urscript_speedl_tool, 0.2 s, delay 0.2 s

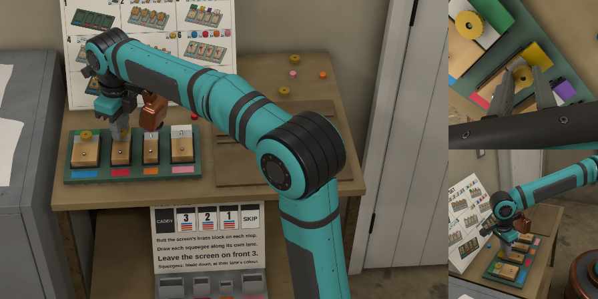R -247 1157 1285, 0 100 0, 43 0 90, 24. Camera 1211, 0 69 73, 100 1 0

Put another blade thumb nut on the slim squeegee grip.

speedl(in_tool([0.000, 0.000, 0.000, 0.00, 0.00, 0.00]), a=5)
rq_move(164)
